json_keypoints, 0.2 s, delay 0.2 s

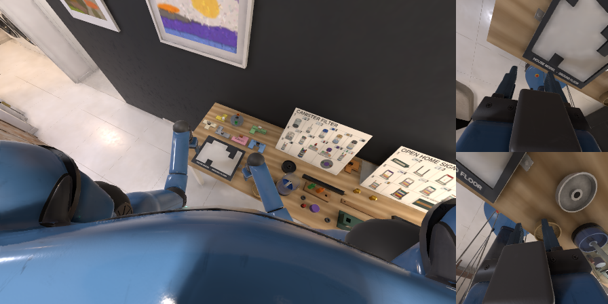R 385 -79 102, 0 0 -100, 54 -84 0, 40. L 484 274 150, 0 0 -100, 0 -100 0, 60. Base. Camera 94 9 947, 46 6 -89, 13 -99 0
{"right": {"points": [385.4, -79.3, 221.5, 369.2, -54.4, 101.5, 401.6, -104.5, 101.5]}, "left": {"points": [484.0, 273.2, 270.2, 484.0, 233.9, 150.0, 484.0, 313.4, 150.3]}, "base": [0.0, 0.0, 0.000]}

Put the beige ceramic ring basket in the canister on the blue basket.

{"right": {"points": [385.5, -79.7, 221.1, 369.1, -54.6, 101.1, 401.6, -104.7, 101.1]}, "left": {"points": [417.2, 201.1, 236.1, 417.2, 170.7, 116.2, 417.6, 230.6, 116.0]}, "base": [-0.1, -0.1, 0.000]}
